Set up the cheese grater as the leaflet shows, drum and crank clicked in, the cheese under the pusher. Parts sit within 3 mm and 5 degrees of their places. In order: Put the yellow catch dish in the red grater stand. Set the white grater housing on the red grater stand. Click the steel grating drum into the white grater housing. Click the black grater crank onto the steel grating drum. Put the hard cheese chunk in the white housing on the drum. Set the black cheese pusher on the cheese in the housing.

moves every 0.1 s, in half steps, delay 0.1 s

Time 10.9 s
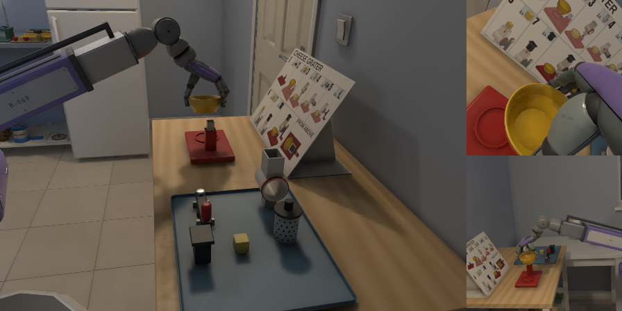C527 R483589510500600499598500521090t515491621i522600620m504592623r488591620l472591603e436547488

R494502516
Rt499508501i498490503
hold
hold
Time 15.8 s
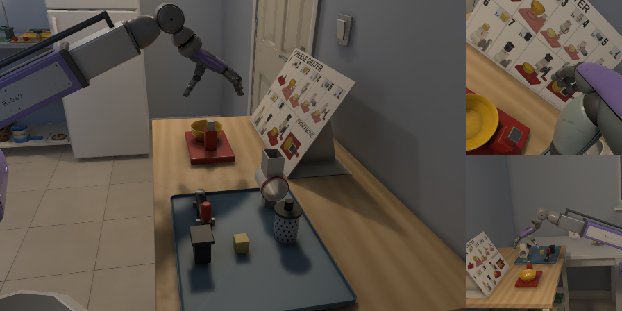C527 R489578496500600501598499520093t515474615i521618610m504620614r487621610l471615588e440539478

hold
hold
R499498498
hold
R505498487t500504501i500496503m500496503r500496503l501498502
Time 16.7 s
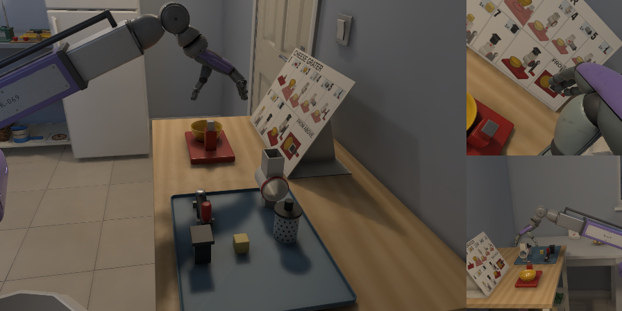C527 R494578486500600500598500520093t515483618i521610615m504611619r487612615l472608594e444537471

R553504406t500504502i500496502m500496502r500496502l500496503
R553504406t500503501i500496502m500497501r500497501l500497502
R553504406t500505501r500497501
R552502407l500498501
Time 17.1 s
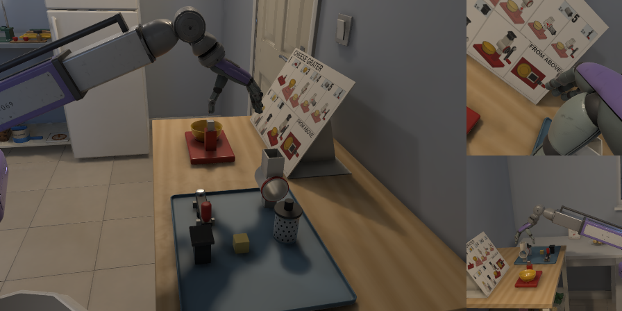C527 R505578467500600500598500521093t515489622i521602619m504604623r487605619l472601599e455538456

R552502407500500500500t500500499i500502499
R553502406t500506501i500497501m500497500
R553504406t500501500i500499500m500499500l500499501
R550504411
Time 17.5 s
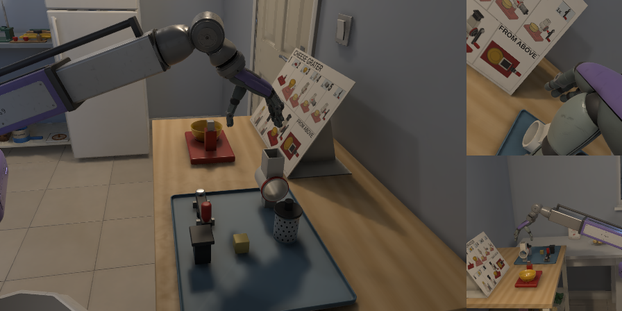C527 R516579449500600501598500522092t515494622i521601620m504601623r488602620l472600599e465538440

R546502419
R537500435499498498500l500501500
R529500448
R517500466
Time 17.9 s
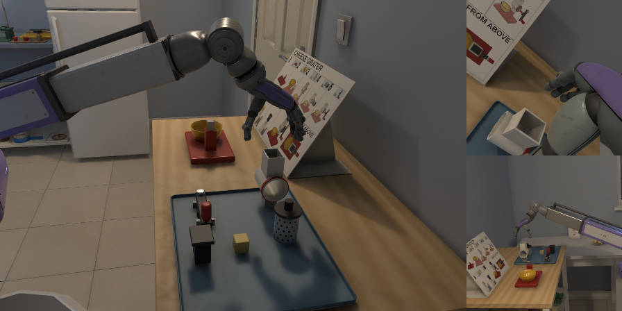C527 R525580433500600500597500523093t515493622i521601620m504602623r488602620l472599600e475538427

hold
hold
R498498501
hold
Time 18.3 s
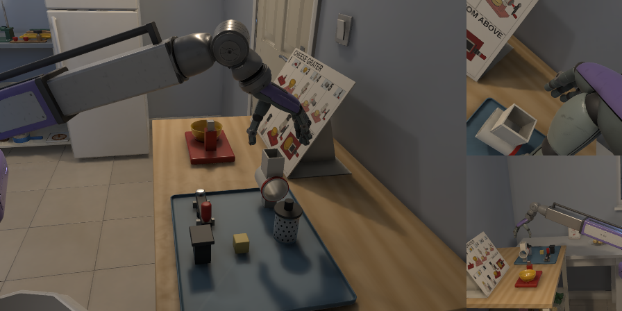C527 R527580430500600500597500523093t515493622i521601620m504602623r488602620l472600599e477538423

hold
hold
R497498502
hold
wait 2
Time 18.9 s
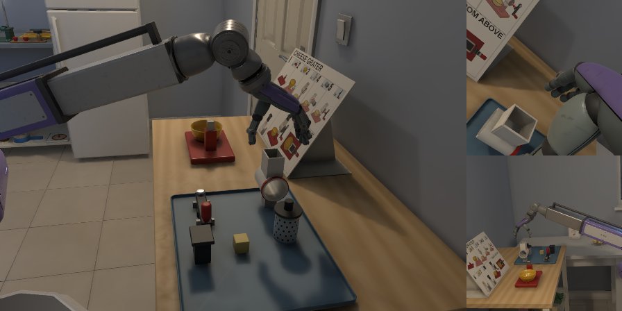C527 R527580431500600500597500522093t515493622i521601620m504602623r488602620l472600599e477538423

R498524501500502500500t500502500i500503499m500498500r500499500l500499501
R501548502t500505500i500500501m500495500r500496500l500496502
R501560502500502500500t500508500i500496501m500492500r500492500l500494503
R500552500500502500500t500510500i500492502m500490500r500490500l501492503
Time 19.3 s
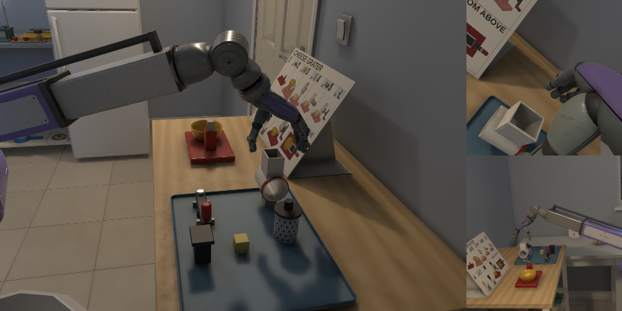C527 R527587431500600500598500522088t515497622i521602620m504598623r488599620l472597601e477542423

R498540501t500511500i500493502m500489500r500490500l501492503
R498530501t500511500i500497501m500489500r500490500l500493503
R497516500t500509500i500499501m500489500r500490500
Rt500506500i500496501m500489500r500490500l500495502
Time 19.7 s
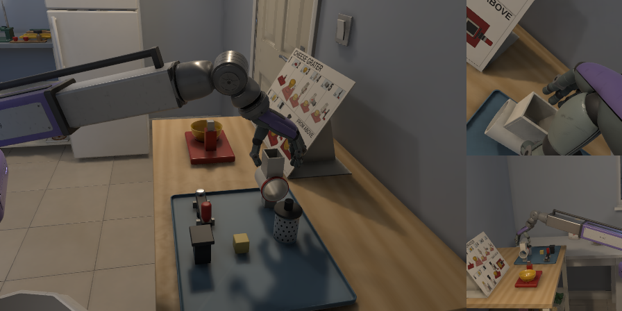C527 R527595431500600500598500521065t515510622i521594622m504584623r488586620l472588605e477550424

Rt500505500i500493501m500489500r500490500l501493502
Rt500505500i500490501m500489500r500489500l501491502
Rt500505500i500490501r500489499l500490502
Rt500506500i500490500m500495500r500494499l500489501
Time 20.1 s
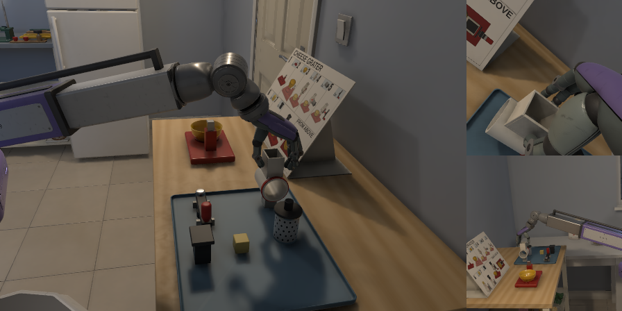C527 R527595431500600500598500521046t515517622i521585623m504570623r488573620l473579607e476551424

Rt500506500i500489500m500498500r500495500l500495500
Rt500494500m500499500l500496500
Ri500492500l500497500
Ri500493500r500499500
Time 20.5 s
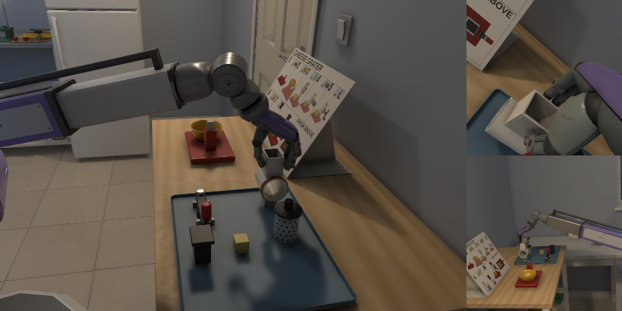C527 R527595431500600500598500521040t515517623i521573623m504569624r488566620l472570608e476551424

Ri500493500l500498500
Rt500508499i500497499m500497499
Rt501520496i500492498m500493498r500499500l500499500
Rt502530492i500487496m500490497r500496500l500496500
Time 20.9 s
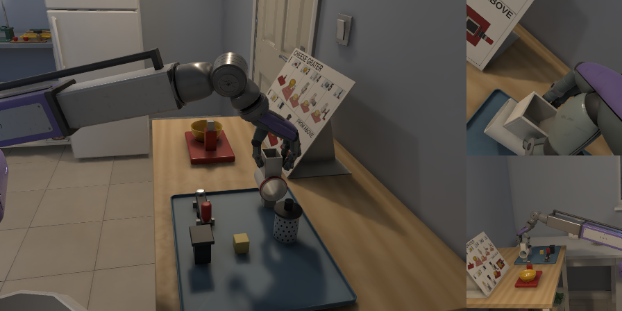C527 R527595431500600500598500521036t515516622i521567623m504567623r488566620l472568608e476551424

Rt503529491i499483495m500490496
Rt502529491i499481495m500487496r500496500l500496500
Rr500497500l500497500
R500484500
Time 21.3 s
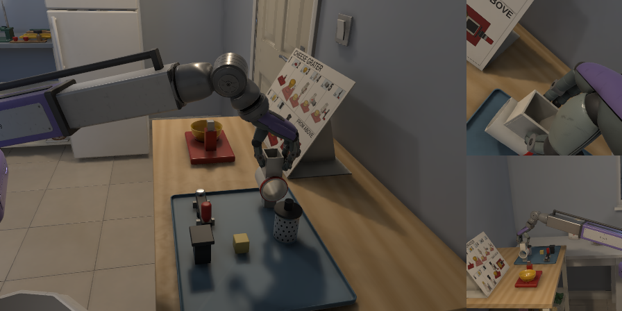C527 R527595431500600500598500521032t515519622i521567623m504566623r488561620l472563608e476551424

R500458500
R493430505
R482408515
R467410533
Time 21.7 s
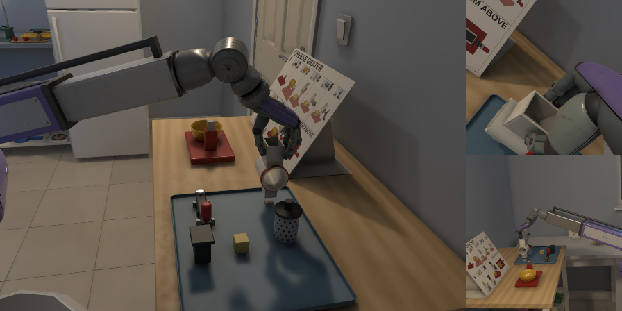C527 R527586432500600500598500521032t515519622i521566623m504566623r488560620l472562608e476545424

R449424553500498500500
R435444568
R427454574
R428460575501498502500
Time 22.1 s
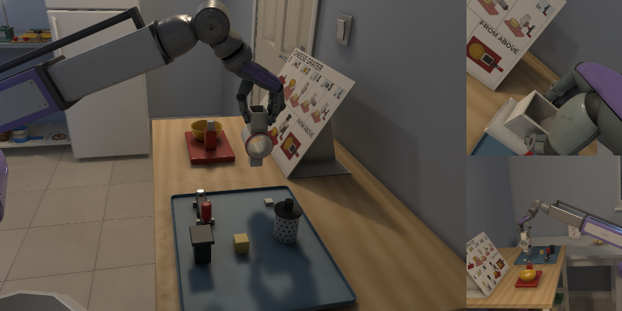C527 R516572443500600500598500521032t515519622i521566623m504566623r488560620l472562608e468532432

R428464575501496502500
R431466578
R436470582
R442478585501498502500
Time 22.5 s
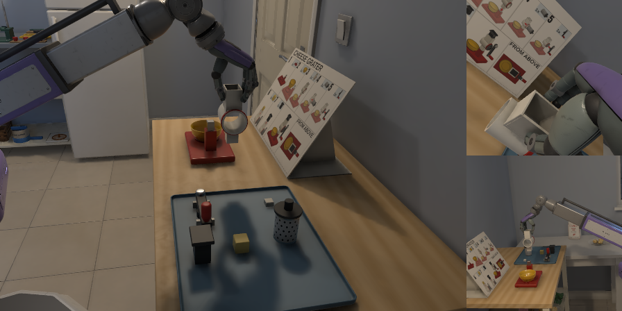C527 R502565458500600500597500523032t515519622i521566623m504566623r488560620l472562608e455527445

R451488583
R462496581
R470502582
R476506583
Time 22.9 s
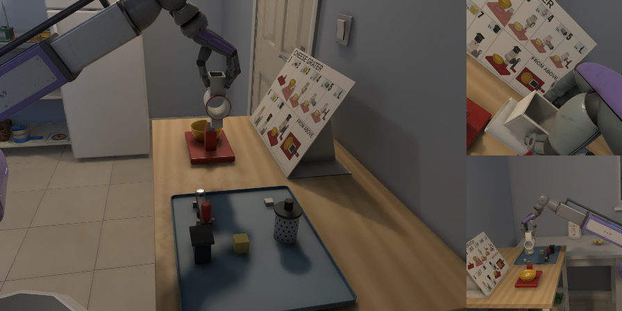C527 R493563475500600500597500524032t515519622i521566623m504566623r488560620l472562608e446525459

R480510583
R483510573
R486510556
R491506536
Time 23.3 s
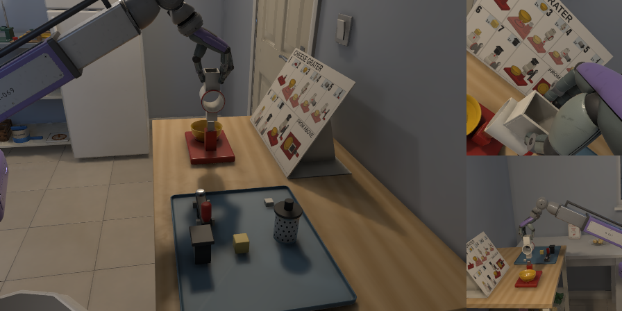C527 R489565491500600500597501524032t515519622i521566623m504566623r488560620l472562608e442527473

R496500515
hold
hold
hold
hold
